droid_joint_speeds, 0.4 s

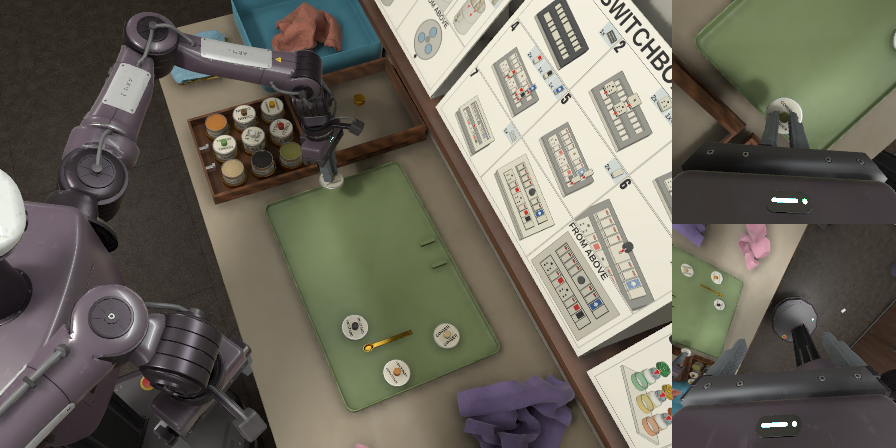R joints 170 24 -120 114 -68 68 -157, 334 -80 491, 0 0 -100, -48 -88 0, 110. L joints 65 92 -85 85 -59 15 70, 407 543 103, 21 -21 -96, -29 -95 14, 13. Torso joints 793. Base. Camera 503 -262 1327, -5 48 -87, 99 12 1

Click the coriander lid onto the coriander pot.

[0.00, 0.00, 0.00, 0.00, 0.00, 0.00, 0.00, 0.00, -0.16, 0.27, -0.06, -0.32, -0.05, 0.47, -0.50, 1.00, 0.000, 0.000, 0.000, 0.000]
